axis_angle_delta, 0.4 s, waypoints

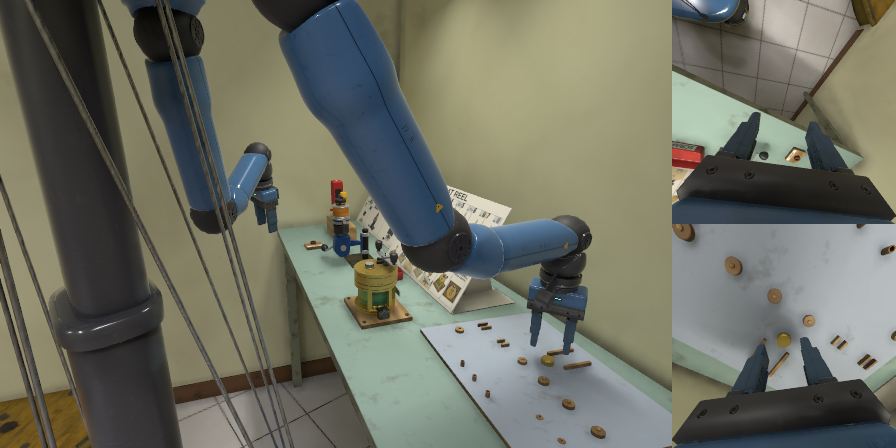R 579 -293 59, 0 0 -100, -34 94 0, 46. L 390 504 162, 11 10 -99, 2 99 10, 64. Base. Camera -166 -581 527, 58 76 -30, 79 -61 -3

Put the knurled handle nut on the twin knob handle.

right position: 0.0 0.0 0.0; gripper: 3.2
base: 0.0 0.0 0.0
